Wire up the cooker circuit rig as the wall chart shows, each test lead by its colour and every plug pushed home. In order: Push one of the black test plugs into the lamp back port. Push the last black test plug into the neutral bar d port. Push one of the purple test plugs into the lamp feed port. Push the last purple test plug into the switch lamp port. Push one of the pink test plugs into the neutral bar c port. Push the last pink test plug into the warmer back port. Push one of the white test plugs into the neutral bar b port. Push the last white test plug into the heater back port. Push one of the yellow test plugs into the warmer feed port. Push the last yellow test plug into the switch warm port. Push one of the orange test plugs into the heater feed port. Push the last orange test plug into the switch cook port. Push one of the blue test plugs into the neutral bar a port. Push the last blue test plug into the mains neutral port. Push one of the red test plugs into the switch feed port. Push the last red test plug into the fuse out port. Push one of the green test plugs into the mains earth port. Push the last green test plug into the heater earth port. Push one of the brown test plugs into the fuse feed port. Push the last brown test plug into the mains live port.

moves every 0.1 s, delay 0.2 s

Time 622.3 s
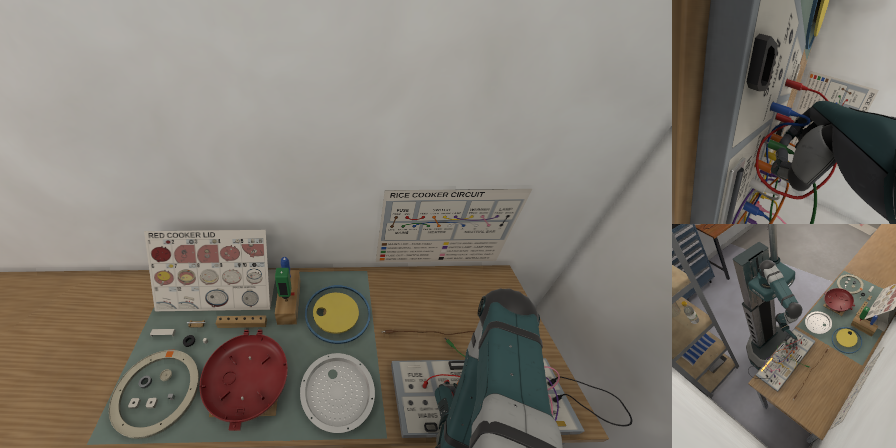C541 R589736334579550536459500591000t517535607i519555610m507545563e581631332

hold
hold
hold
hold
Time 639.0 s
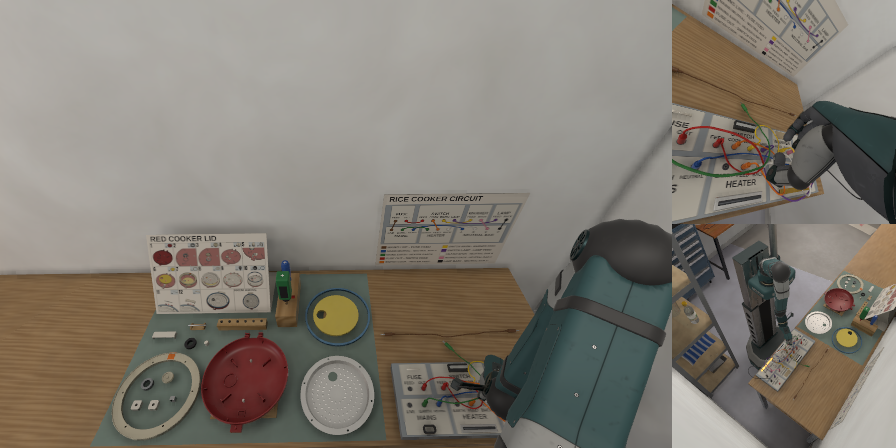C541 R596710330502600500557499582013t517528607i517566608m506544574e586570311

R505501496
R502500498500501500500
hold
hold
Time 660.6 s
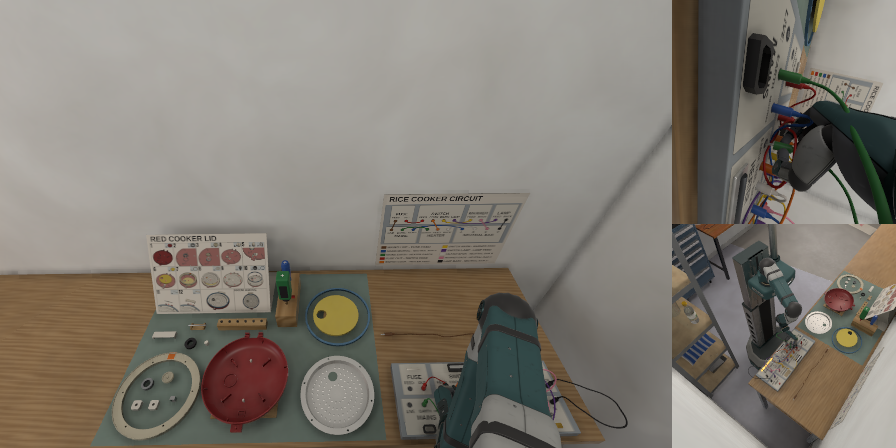C541 R589742335577555533462498592000t515535606i519555608m506545563e581633332

R502466500
R502457500
R502453502500501502500
R502456505502503506500
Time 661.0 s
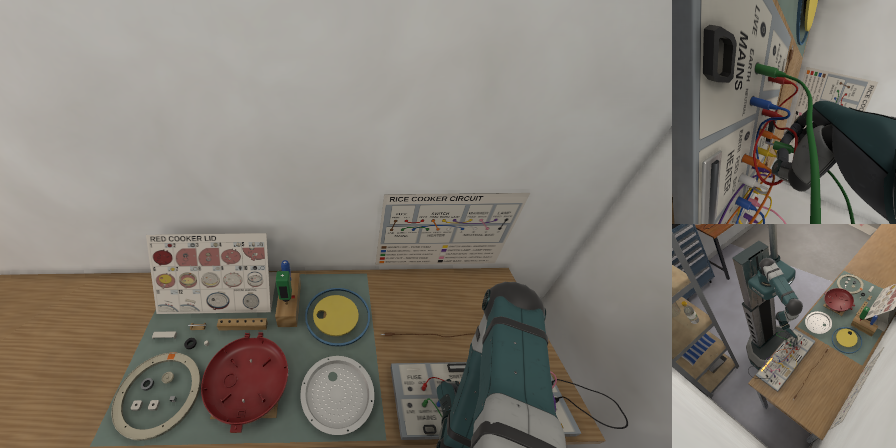C541 R590730334577555532461499592000t516535606i519555608m506545563e582621332

R503469509503506510500
R504485512504508514500
R505496514504509516500
R505501514504510516500
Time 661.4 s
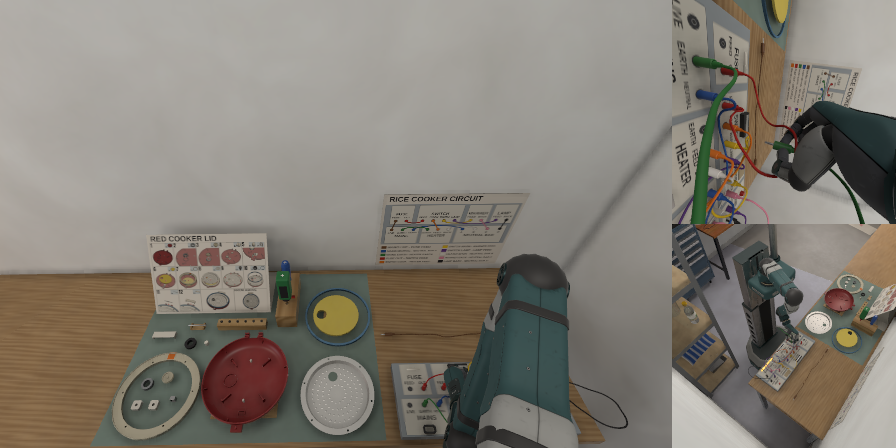C541 R590717338571564529469491595000t516535606i519555608m506545563e581603331

R504502514504510516500
R503501514504510516500
R504501514504510516500
R504502514504510516500
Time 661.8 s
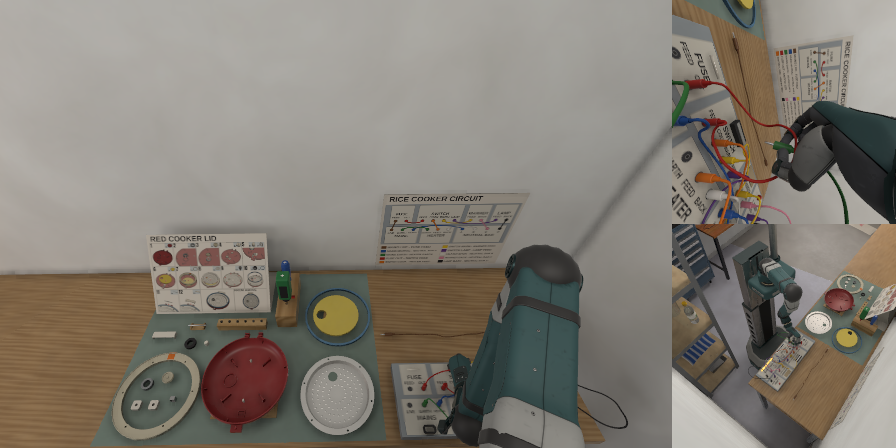C541 R592718343558578524486480597000t516535606i519555608m506545563e581597329

R504502514505510516500
R504502514505511516500
R504503514504511516500
R504502514504511515500
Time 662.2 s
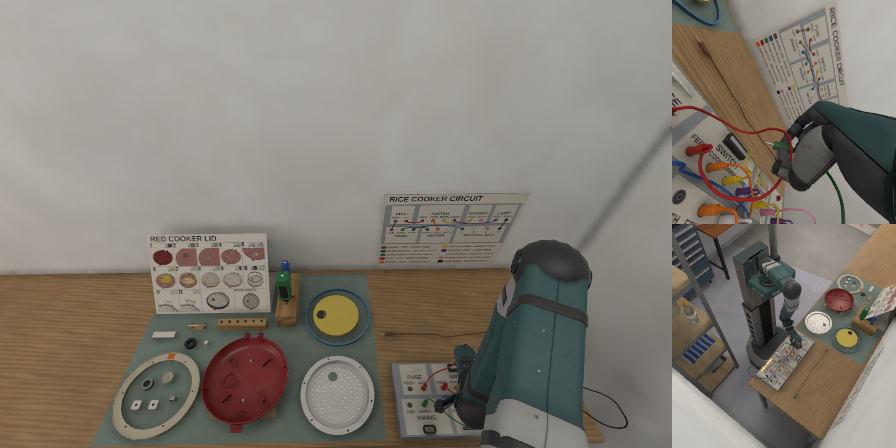C541 R593719349542588522507473596000t516535606i519555608m506545563e582593327

R504502513504511515500
R504502513504511515500
R504503513504511515500
R504503513504511515500
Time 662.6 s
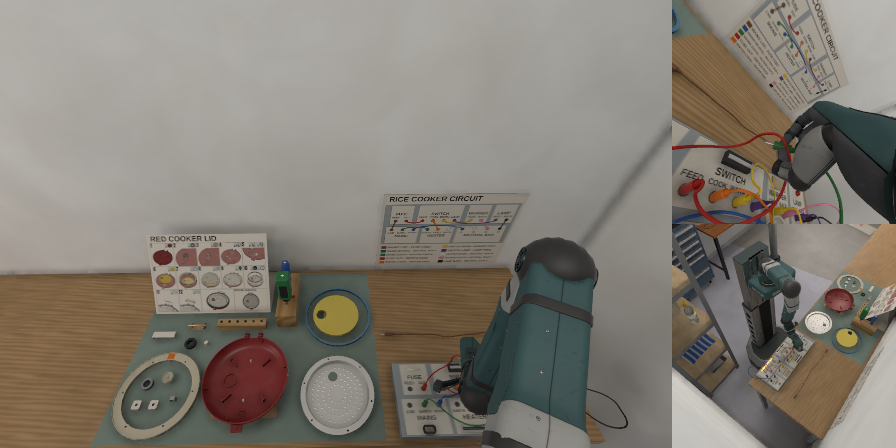C541 R594721355525594522528471591000t516535606i519555608m506545563e582591327

R504503513504512515500
R504503513504512515500
R504503513504512514500
R505503513504512514500
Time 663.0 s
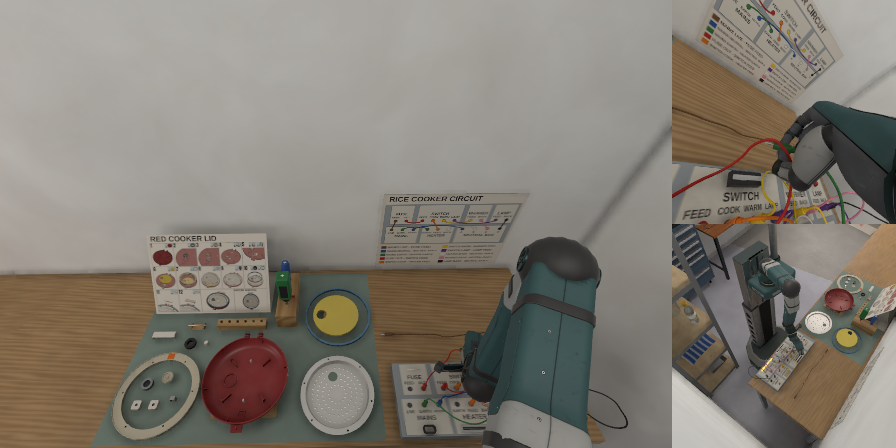C541 R595722360508596525549474583000t516535606i519555608m506545563e582591326

R505503513504512514500
R504503513504512514500
R504503512503512514500
R504504512503513514500
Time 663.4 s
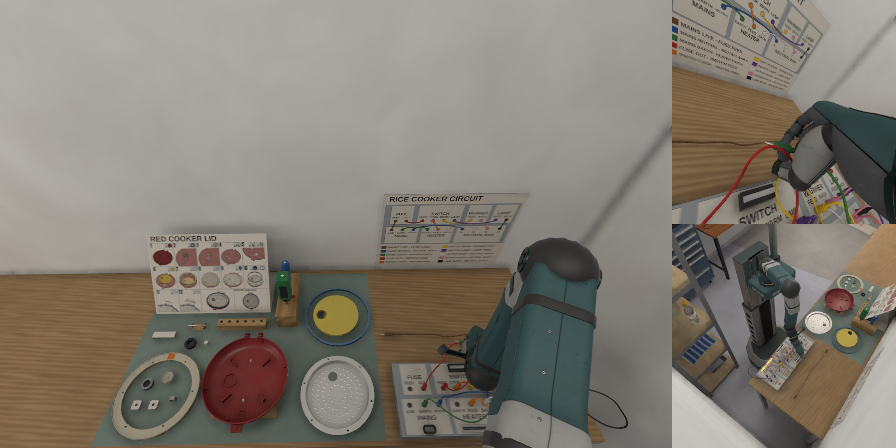C541 R596724366493595531568482571000t516535606i519555608m506545563e583592326

R504506513504513514500
R503509514504512513500
R501519515503509511500
R498531515502506509500
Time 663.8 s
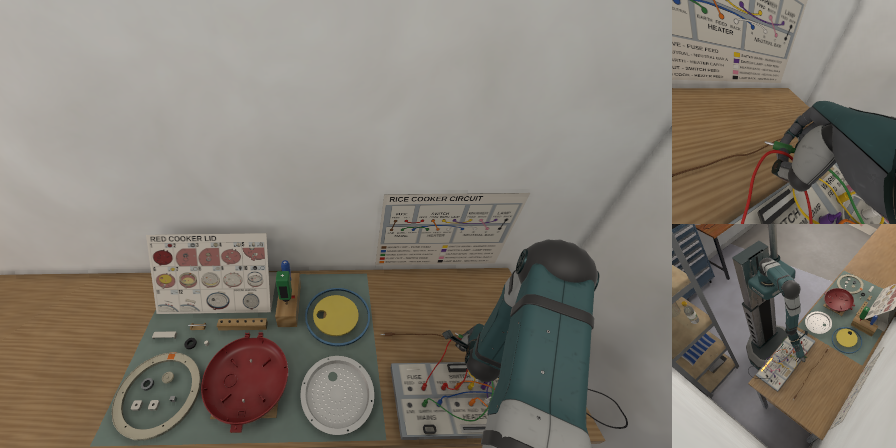C541 R597726372480590538582494557000t516535606i519555608m506545563e583594327

R496535513501503505500
R495534510501500502500
R495533508500498500500
R495533508500498500500
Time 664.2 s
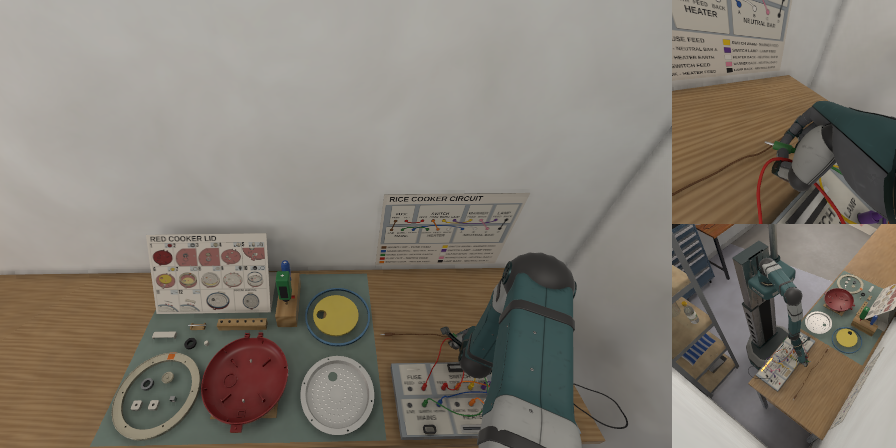C541 R595740378475588541585500553000t516535606i519555608m506545563e582607331

R494530509500498500500
R493526509500498500500
R494518508500498500500
R496511507i504481487
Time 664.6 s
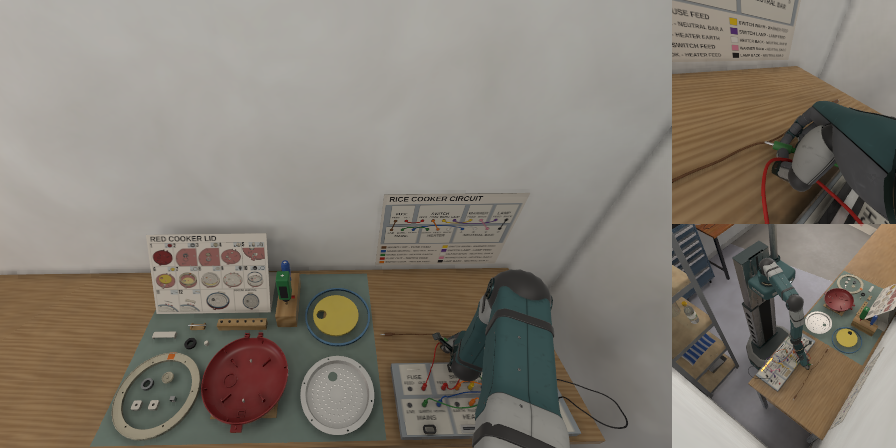C541 R593752381473588540583500555000t516535606i519555608m506545563e580620333

R499505504t504511503i501490502m500500502
R500502501t500484519i496522519m500497505
Rt499458517i496545515m500500508
Rt498455511i497553508m500499508
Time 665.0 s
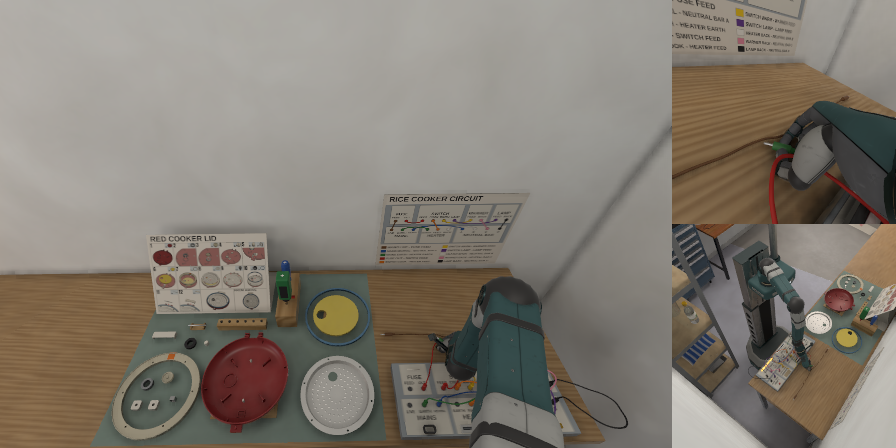C541 R592754384473587540583500556000t517534613i518555615m506544565e579623334

Rt494451498i499556497
Rt495464490i499551489m500500504
R500515502498500501500t497478490i499545486
Rt494490495i498512494
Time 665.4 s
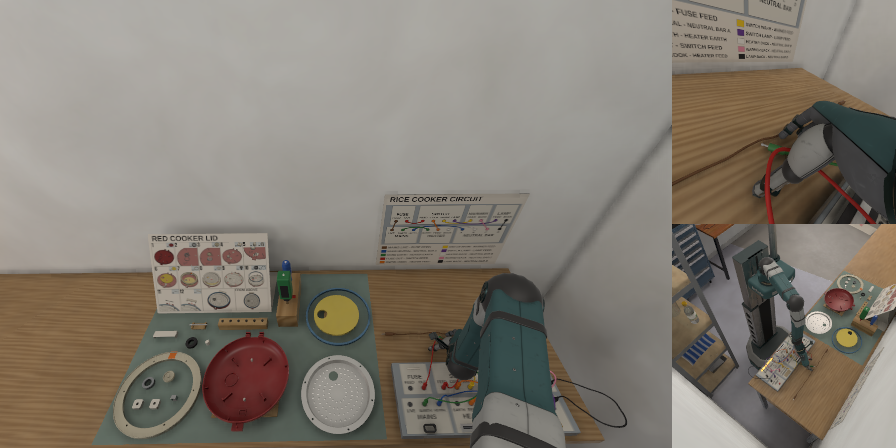C541 R592753384473587541583499556078t520483621i517608622m506543573e580622334

Rt493500500i497499501
Rt493507503i497491505
Rt496510504i498486507
Rt495512505i497482508
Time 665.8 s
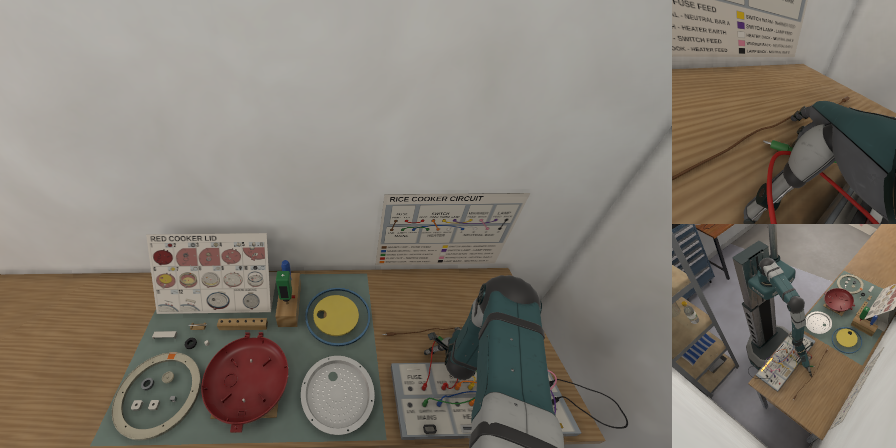C541 R591754384473587540583500556095t518473616i517621616m506544574e579623334

Rt495514506i497479508
Rt495514506i497477508
R499506499t495515506i498476507
Rt495515505i498477506
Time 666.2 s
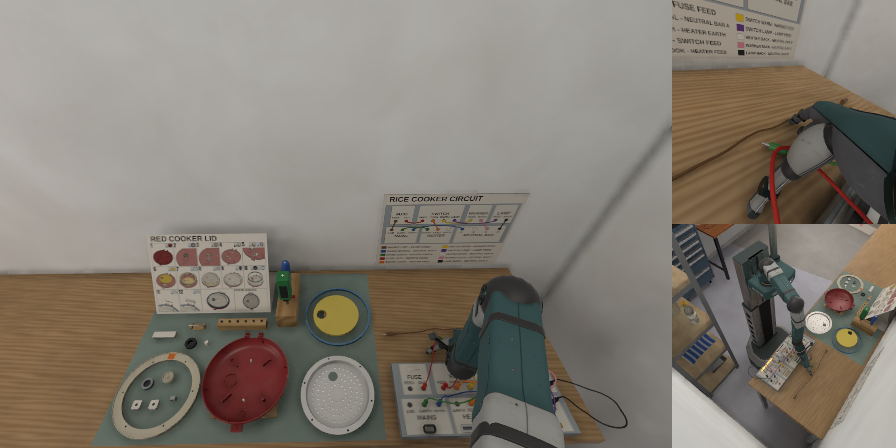C541 R592754384473587541583499556084t517479618i517613621m506544574e580622334

Rt495516505i497479505
Rt495516505
Rt495514504
Rt494511503
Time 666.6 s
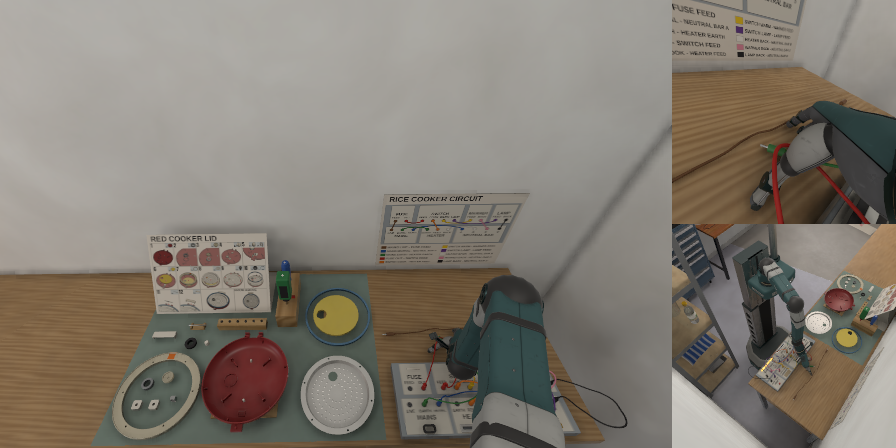C541 R592753385474587541583498556074t516486621i516607623m506544574e580622334

Rt494509502
Rt493506501i497482504
Rt492503501
Rt492501500i497483504
R496510498t492498499
Ri496485503
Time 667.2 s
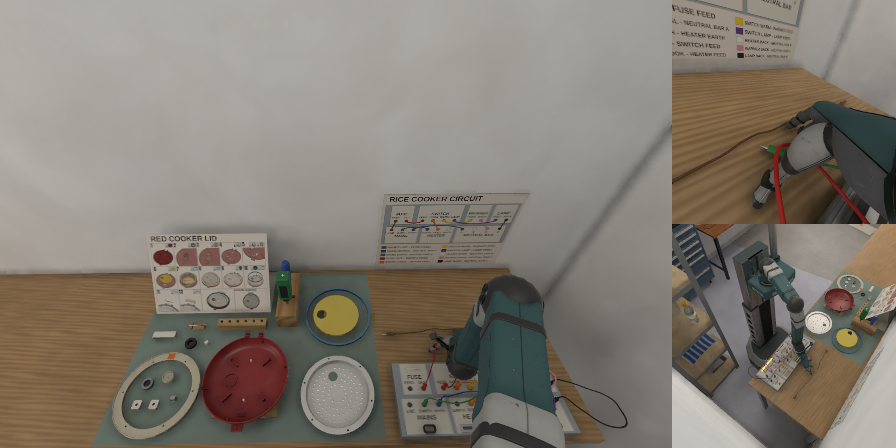C541 R593753385474587542583498556075t515485620i516605624m506544574e580622334

hold
hold
hold
hold
hold
hold
hold
hold
hold
hold
hold
Ri495486502
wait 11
Rt494501500
hold
hold
R495509497
R495507497
R495505497
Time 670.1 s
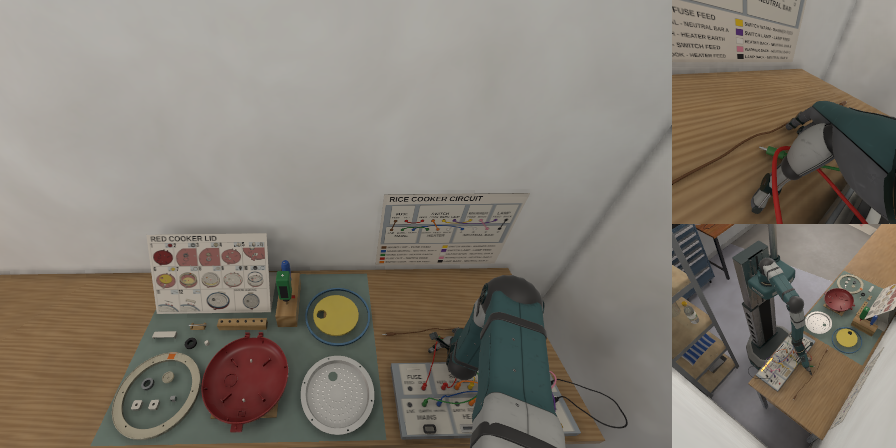C541 R593753385474587542583497556076t514483620i515604624m506544574e580622334

R495501496
R495492496
R496483498t498501500i498489502
R498473500t504503502i501501500
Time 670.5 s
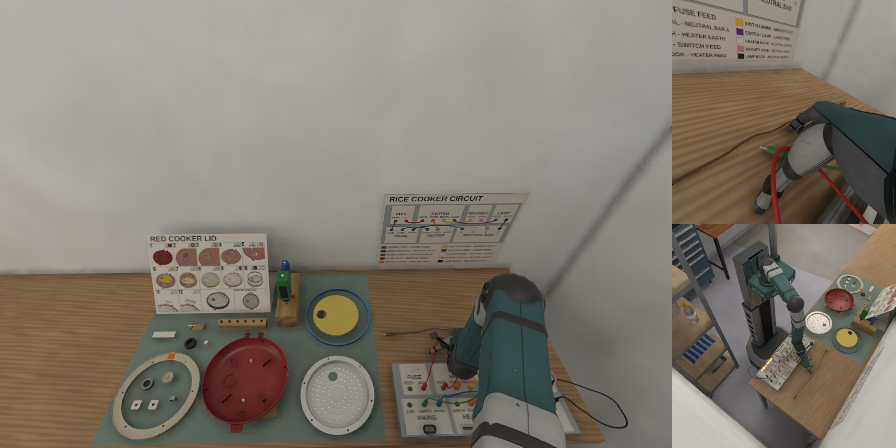C541 R592751383474588541583499556071t509483620i512594626m506544574e580619333

R500469496t506504503i503512498
R504476482500503501500i504514498
R508487467501506501500t503502502
R509494460501507501500i501505499
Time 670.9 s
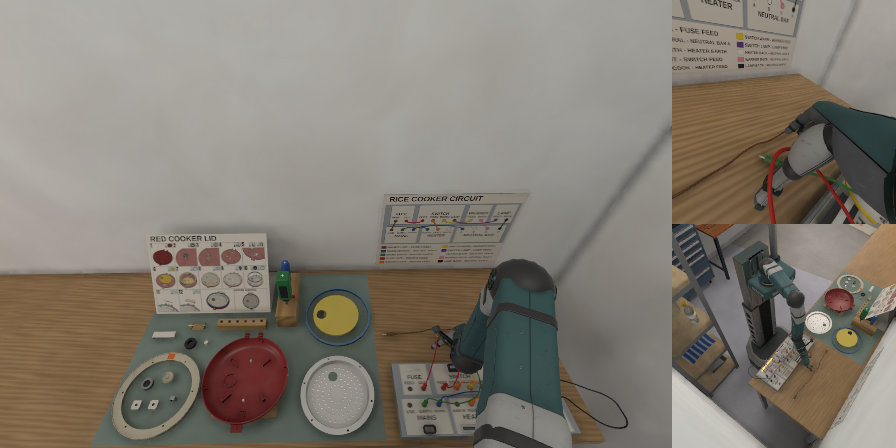C541 R593740380474588541584500555070t514487622i514601625m506544574e580608332

R508497461501507501500
R506498470501505500500
R505499481500503500500
R503500491
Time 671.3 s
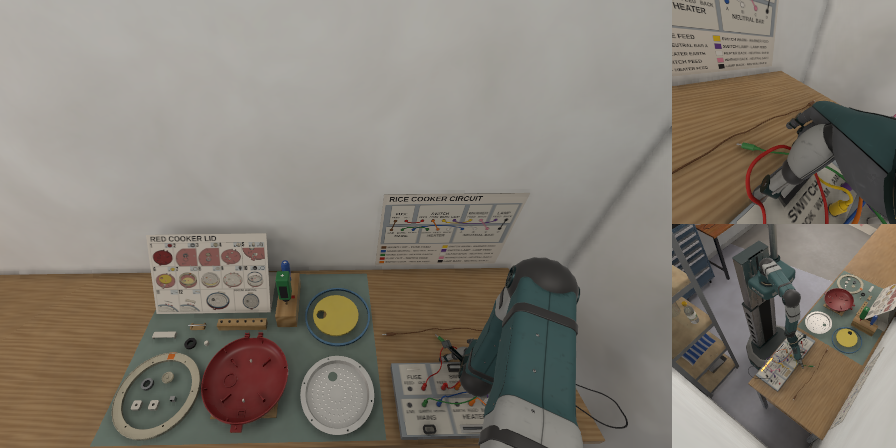C541 R596738365477586545588500547071t515488623i515606624m506544574e586606329

R501500497500501500500
hold
Rt500510501i500495501
Rt500516500i500488501
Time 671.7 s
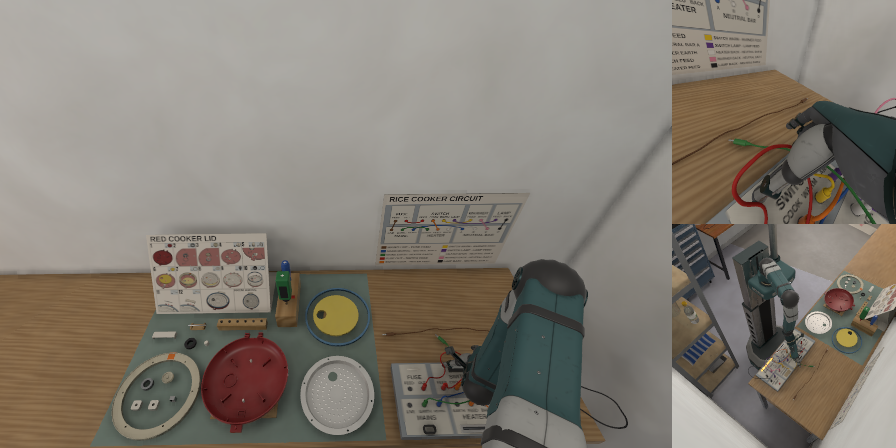C541 R597738363477586545589500545071t515488623i515605624m506544574e587606328

Rt500514499i500487501
Rt500511494i500491499
Rt501511486i500490489
Rt500511485i500488483
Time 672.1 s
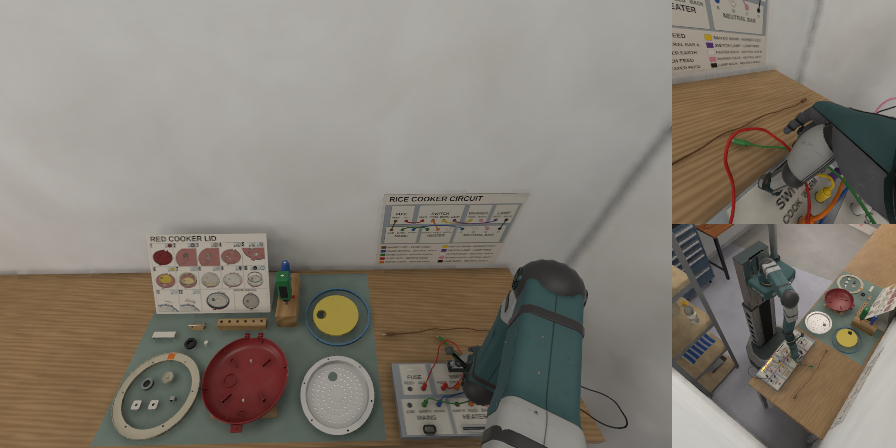C541 R596738363477587545589500545047t515505622i515591625m506544574e587606328

Rt501511488i501489484
Rt501512494i501491491
Rt501508498i501490498
hold
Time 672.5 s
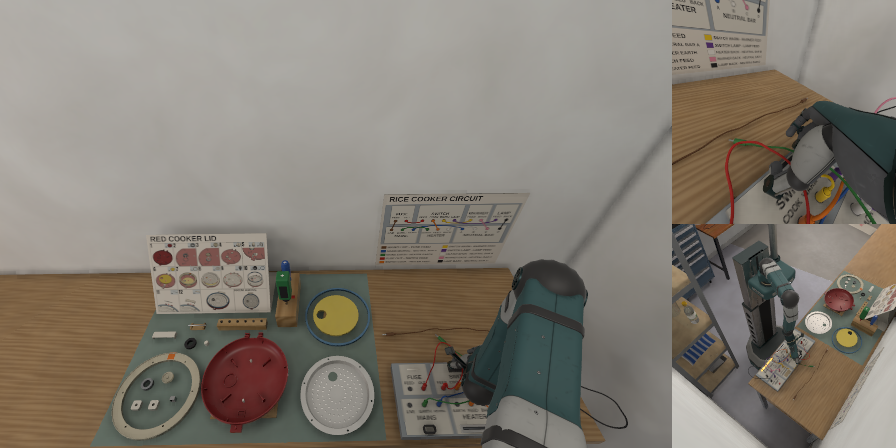C541 R596738363477587545589500545025t516520607i516576608m506544574e587606328

Rt500500499
Rt500499500i501496500
hold
Rt500503500
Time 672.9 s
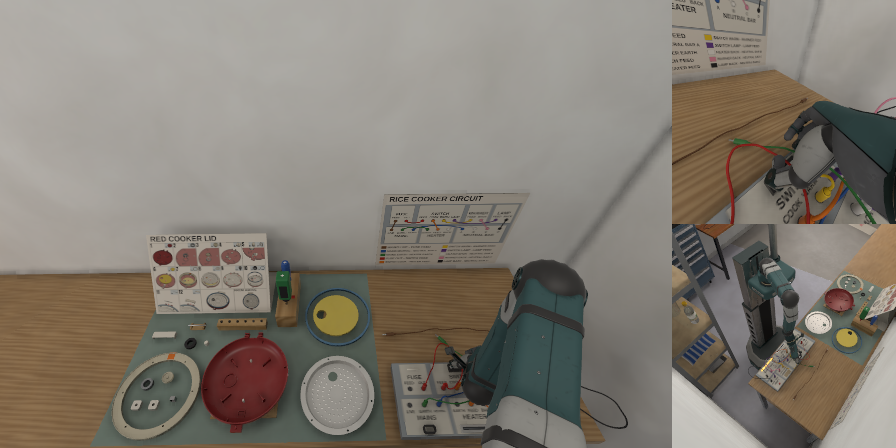C541 R596738363477587545589500545018t517524606i517568608m506544574e587606328

Rt501504500
Rt500502499i500498499m500500499
Rt500505498i500494497m500500497
Rt500501499i500498499m500500499
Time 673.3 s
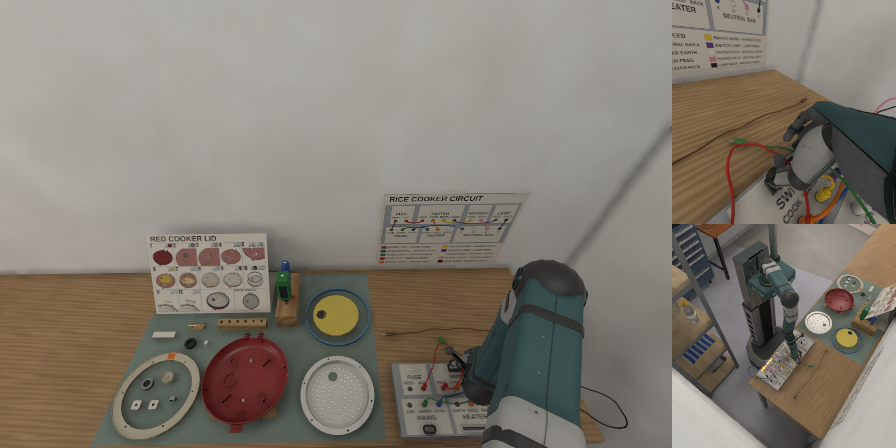C541 R596738363477587545589500545014t517526606i518566608m506544574e587606328

Rt500504499i500497499m500500498
Rt500499501i499504501m500500502
hold
hold
Ri500501501
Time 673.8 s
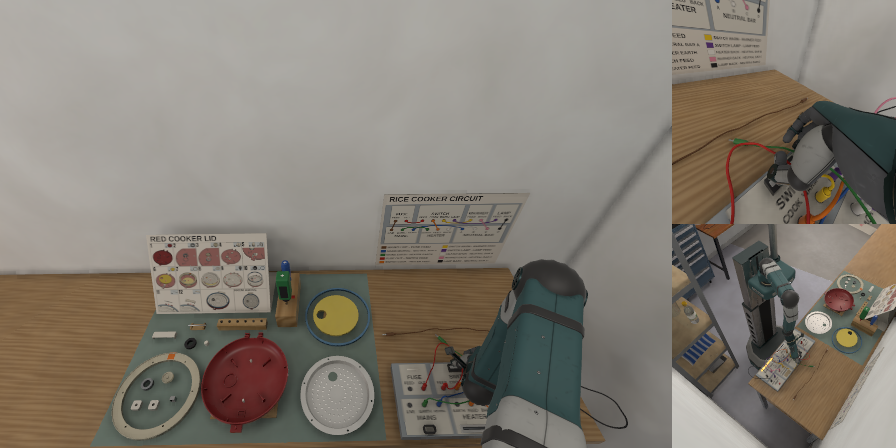C541 R596738363477587545589500545011t517528606i518565607m506544574e587606328

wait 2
R501494502498498499500
R502487505495496498500
R504484515495494497500
R505487525495493497500
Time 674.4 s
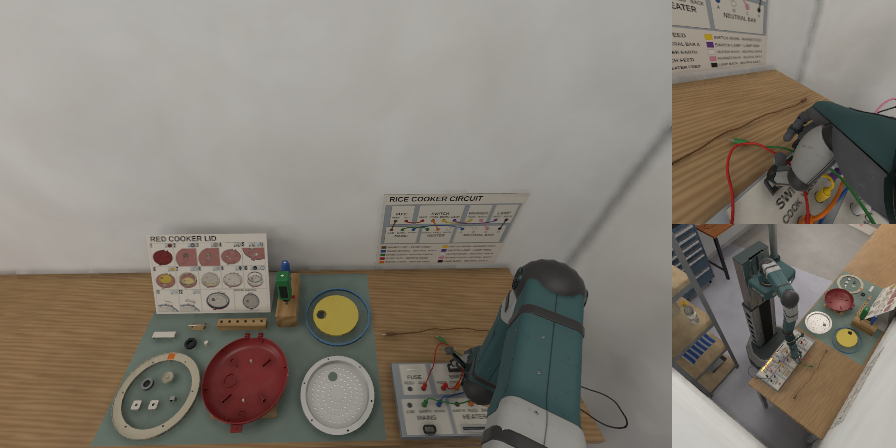C541 R597736363477588543588500547012t517528606i518566608m506544574e586602328

R506494534497494498500
R507501537499496499500
R505510533500498500500
R503516526500498500500
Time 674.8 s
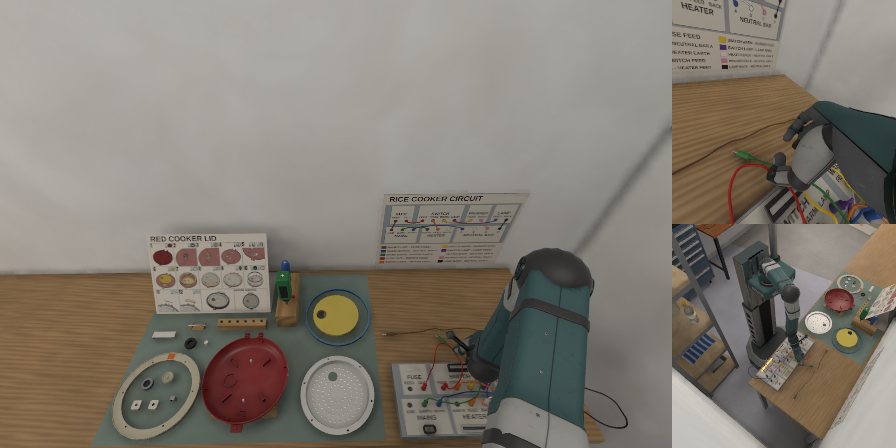C541 R599732374477591536584500554012t517528606i518566608m506544574e584599328

R501516517
R501512510
R500507504500500500500
hold
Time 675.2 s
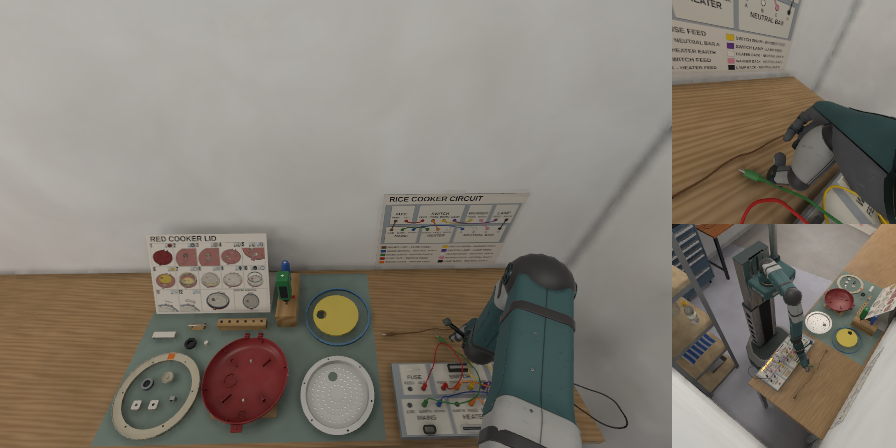C541 R600738384476591535582500557012t517528606i518566608m506544574e583606330

hold
R500500499
hold
hold
hold
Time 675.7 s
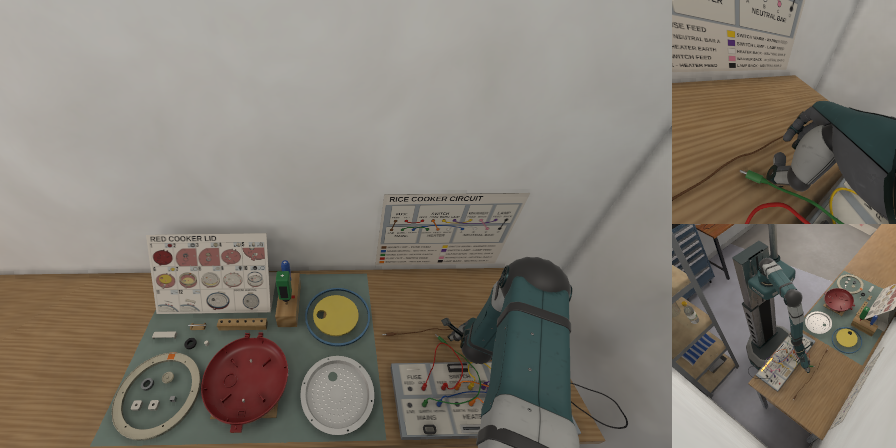C541 R600739384476591535582500557012t517528606i518566608m506544574e583607331

R495507500500499500500
R489514500500497500500
R483522500499496499500
R481526501499495499500
R485525500
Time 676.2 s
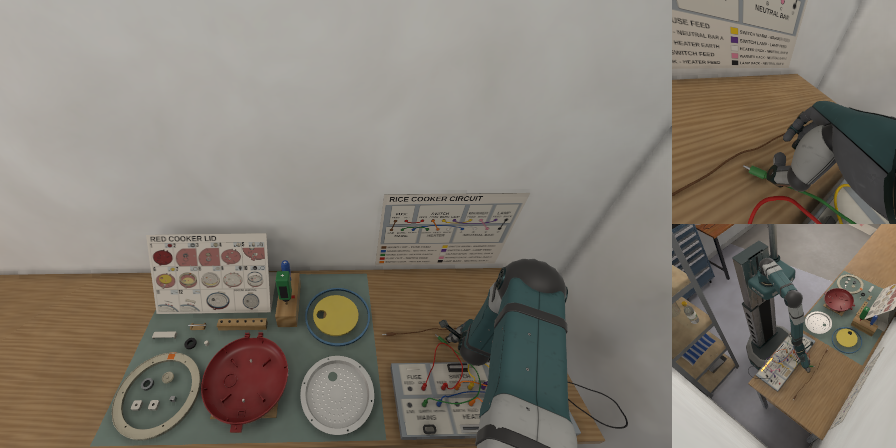C541 R597743384475591534581500559012t517528606i518566608m506544574e581612332

R492521500500498500500
R497516500
R499511500
hold
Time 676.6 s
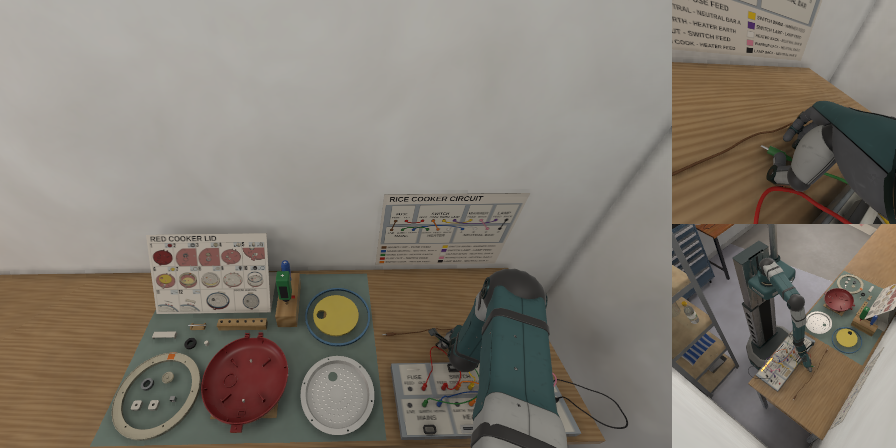C541 R592753384475591532578500562012t517528606i518566608m506544574e579620334

R500501500
hold
Rt500505500i500495500
hold
Ri501495500
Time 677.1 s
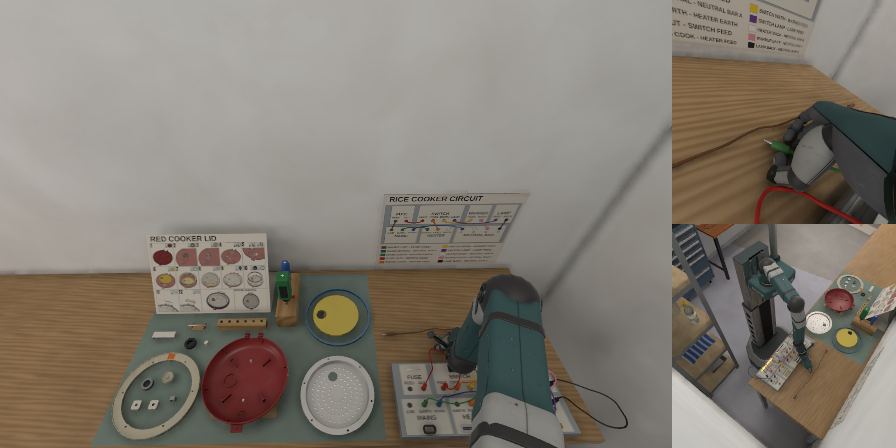C541 R592755384474591532578500562012t517528606i518566608m506544574e579622334

Ri501495500
Ri501495500
Rt500498501i500495500
Rt500496501i500495500
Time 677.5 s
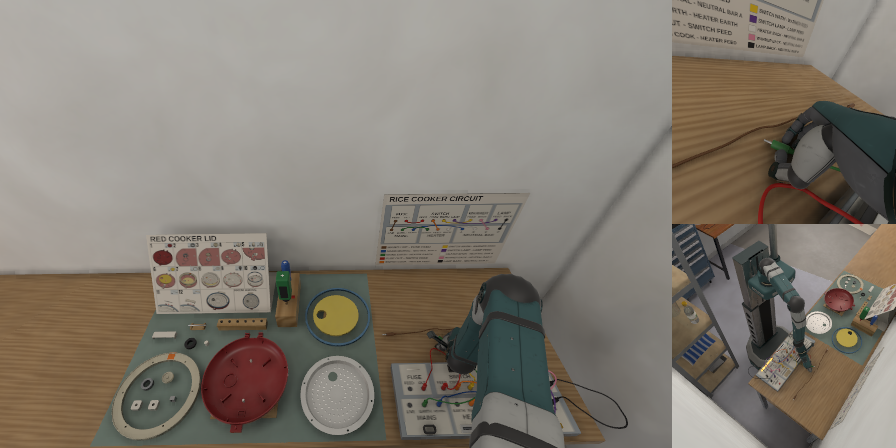C541 R592755384474591532578500562004t517533606i518560608m506544574e579622334

Rt501500500i500499499
Rt501504499i501498499m500500498
Rm500500497
Ri500498499m500500497
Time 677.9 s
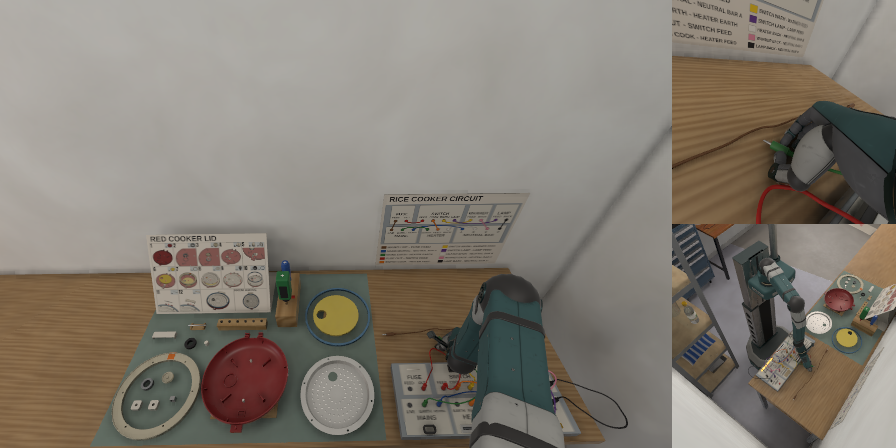C541 R592755384475591532578500562004t518531607i519556608m506544574e579622334

Rm500500497
Rt500502499i500497499m500500497
Rt500502499
Rt500502499
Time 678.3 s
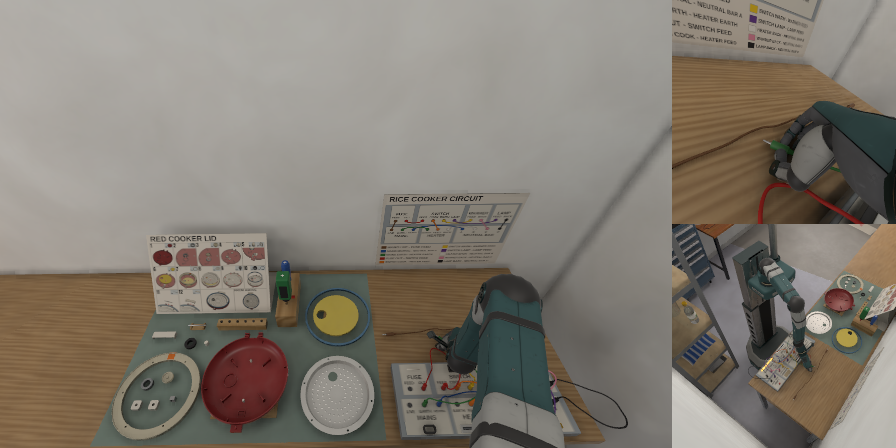C541 R592755384474591532578500562002t518533606i519556608m507544570e579622334

hold
R500500500501501501500
R500500500503503502500
R500501499505506504500
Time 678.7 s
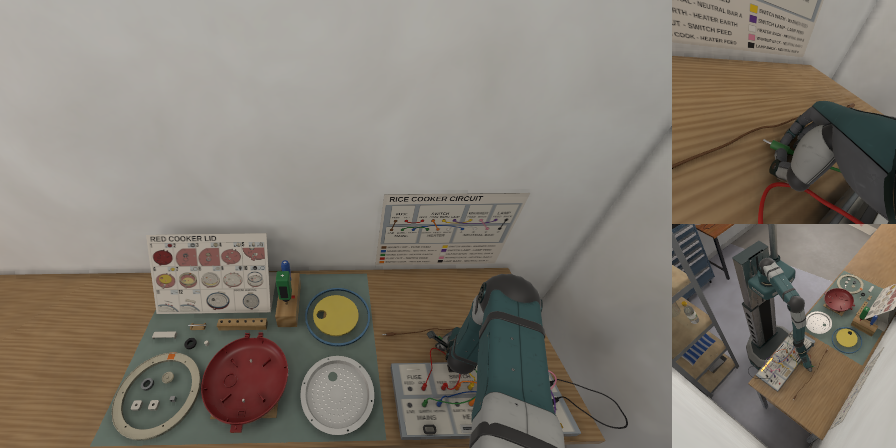C541 R592755384474591532578500562001t518534606i518556608m507544569e579622334

R500502499508508505500
R499502499510509506500
R499501499511510507500
R500501499511509507500
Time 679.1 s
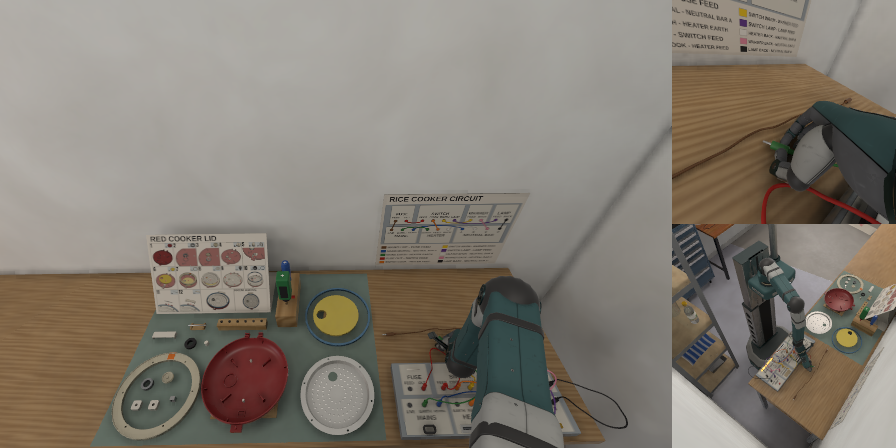C541 R592755385473586542584500555001t518534606i518556609m507544569e579625333

R500502499511508506500
R500502500510506505500
R500501500507505504500
R500501500504503502500
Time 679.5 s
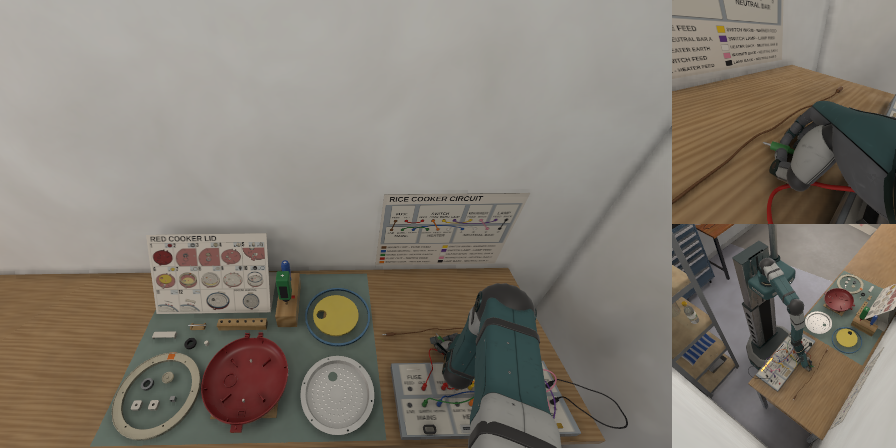C541 R591755385471576559590500544001t518534606i519556608m507544569e579630333

hold
hold
Rt500504498i501495497
Rt501510495i502489494
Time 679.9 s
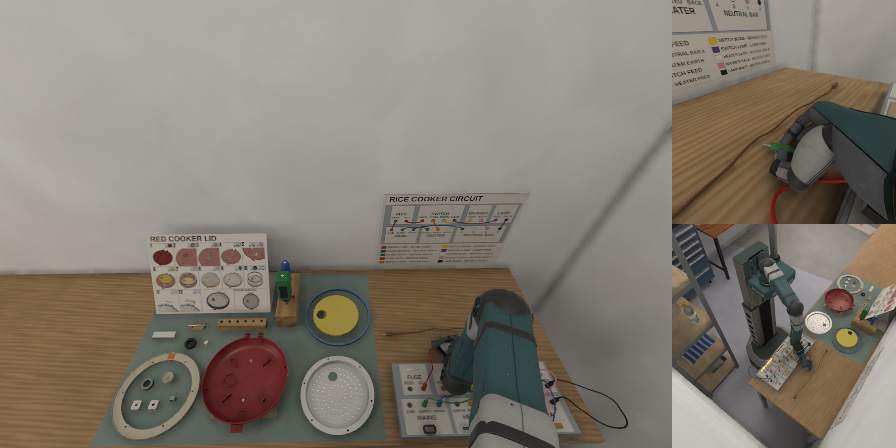C541 R591755385471572563591500541001t518534606i519556608m507544569e579632333

Rt502517491i504483489m500500498
Rt502521488i504480486m500500497
Ri505480486
Rt503521487i505480485m500500497
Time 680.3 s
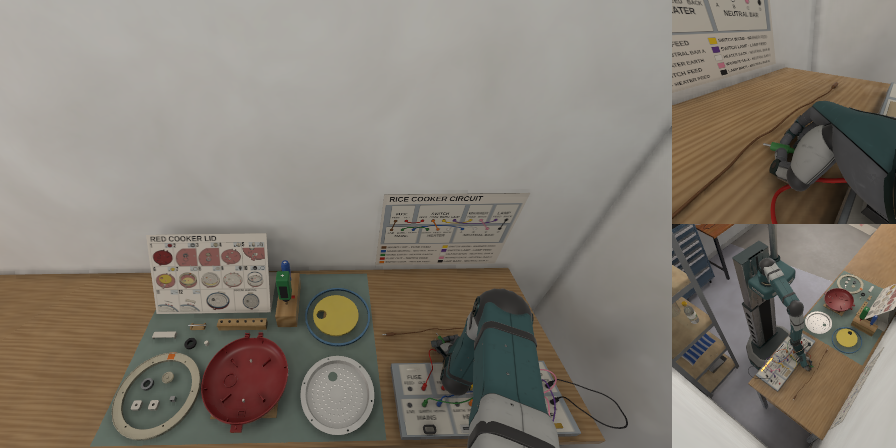C541 R591755385471572563591500541000t518534606i519555608m507544567e579632333

hold
Rt503522487m500501498
hold
hold
hold
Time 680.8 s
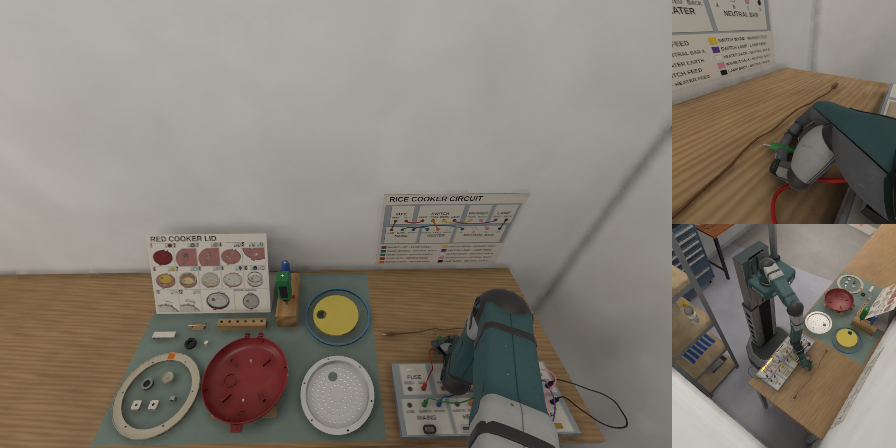C541 R591755385471572563591500541000t518535607i519555609m507545564e579632333

R500499500
R500490500
R500478501
R500463500
R500453499500499498500
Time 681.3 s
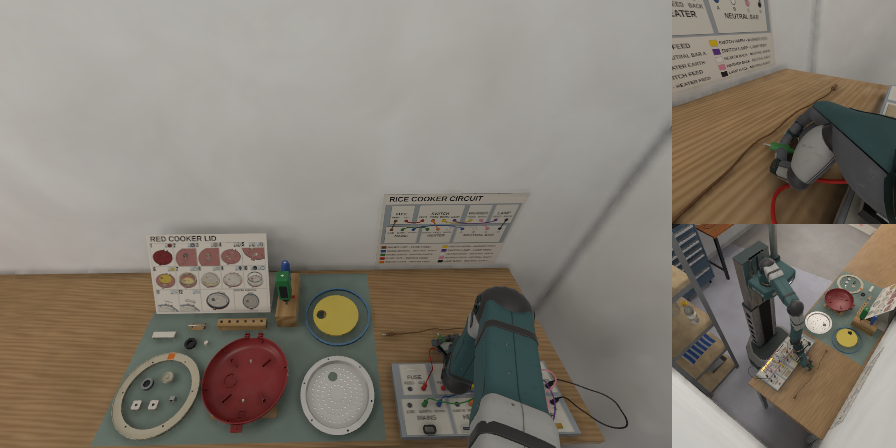C541 R591751385471572563591500541000t518535607i518556609m507545564e579627333

R500452494498496494500
R499458490496493489500
R498466487495490486500
R497474486495489485500
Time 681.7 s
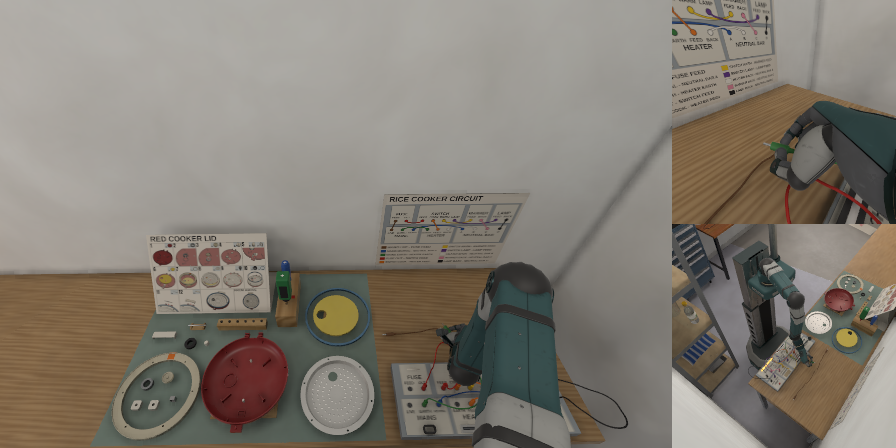C541 R592732382474576560589494546000t518535607i518556609m507545564e580608332

R497478485494489484500
R498479485494489484500
R498479485494490484500
R497480485495490485500
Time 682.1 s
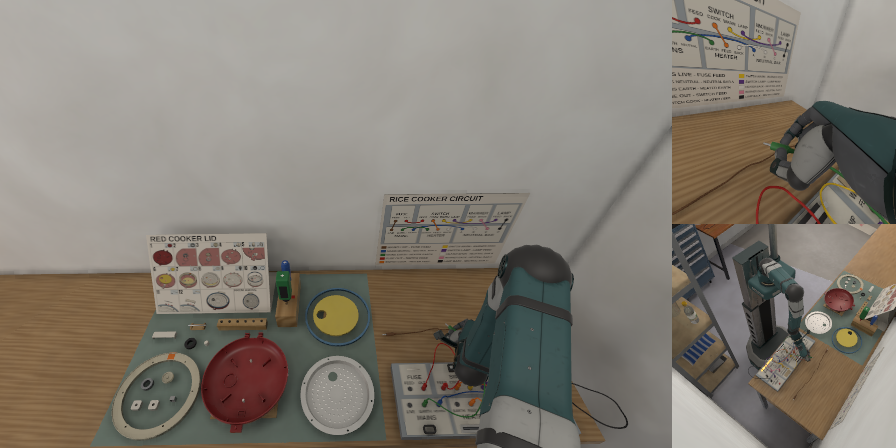C541 R592723376485585550577479560000t518535607i518556609m507545564e579597330

R497480485494490485500
R498480485494489484500
R498480485494489484500
R498482485494490484500
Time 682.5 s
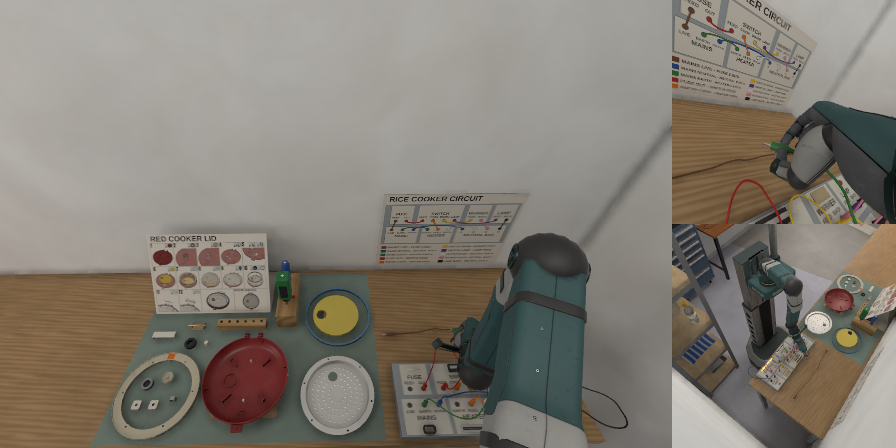C541 R591714369498591541561469573000t518535607i518556609m507545564e579588327

R498485485494490485500
R497489485494490485500
R498495485494490484500
R498500485494490484500
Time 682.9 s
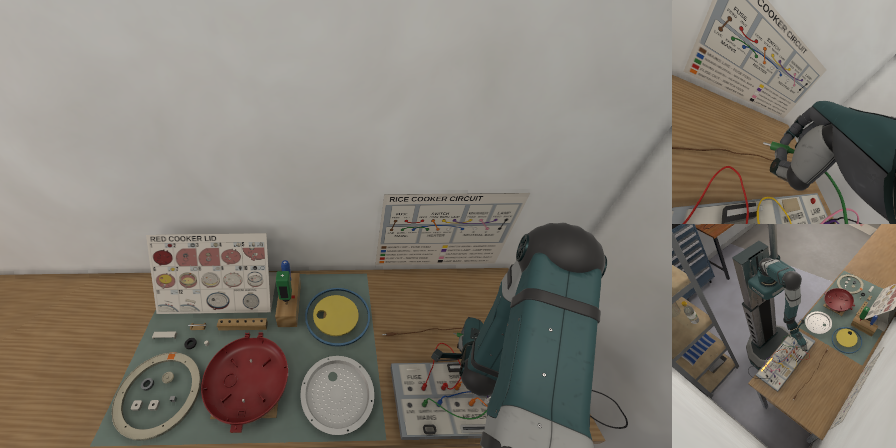C541 R591708362513593534542464583000t518535607i518556609m507545564e578581324

R498504484494490484500
R498506484494490484500
R498507484494490484500
R498507484494490484500
